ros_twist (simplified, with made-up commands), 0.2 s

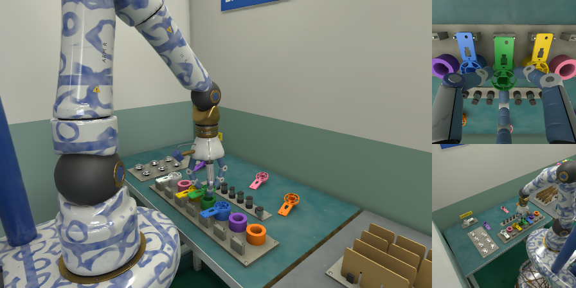R 355 42 71, 0 0 -100, 51 86 0, 36, tips 0 -26 147, 22 12 146, -24 14 146. Base. Camera -41 -468 416, 61 73 -32, 77 -64 -1

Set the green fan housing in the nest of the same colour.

twist: {linear: {x: -0.006, y: 0.002, z: -0.053}, angular: {x: -0.03, y: -0.06, z: 0.02}}
gripper: {position: 0.022}
thumb: {thumb_x: 0.000, thumb_y: 0.000, thumb_z: 0.000}
index: {index_x: 0.000, index_y: 0.000, index_z: 0.000}
middle: {middle_x: 0.000, middle_y: 0.000, middle_z: 0.000}
cmd_vel: {linear: {x: 0.000, y: 0.000}, angular: {z: 0.00}}
